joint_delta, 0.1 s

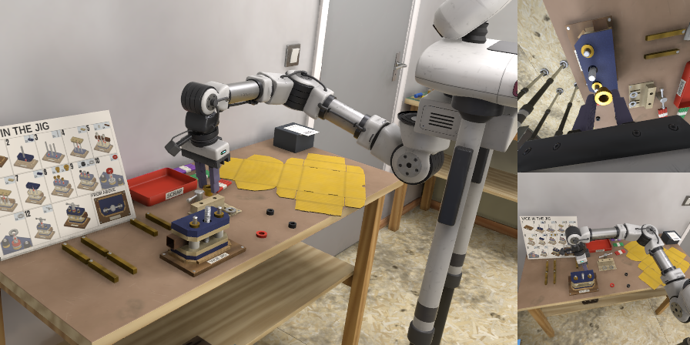R joints 5 107 -87 89 -72 105 2, 643 312 999, -3 -21 -98, 99 -12 0, 28. Torso joints 601. Base. Camera -56 1377 1547, 44 -82 -37, -86 -50 9

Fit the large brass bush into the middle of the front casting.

R474497493489508494546472
